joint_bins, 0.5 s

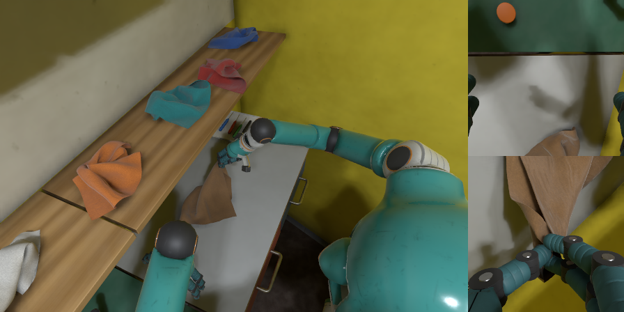R joints 51 51 -17 116 40 -94 -2, 570 -260 950, 61 1 -79, 56 70 44, 0, tips 0 -4 145, 12 6 147, -12 4 147. L joints 91 61 -58 113 -102 93 71, 504 153 990, 30 0 -95, 95 0 30, 126, tips 0 75 145, 12 -74 147, -12 -74 147. Torso joints 452. Base. Camera 212 311 1659, 34 -61 -71, -91 -42 -7

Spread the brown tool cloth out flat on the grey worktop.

131 122 121 140 122 117 140 0 128 128 128 128 128 128 128 128 128 121 144 133 142 132 125 126 255 128 128 128 128 128 128 128 128 128 128 139 110 128
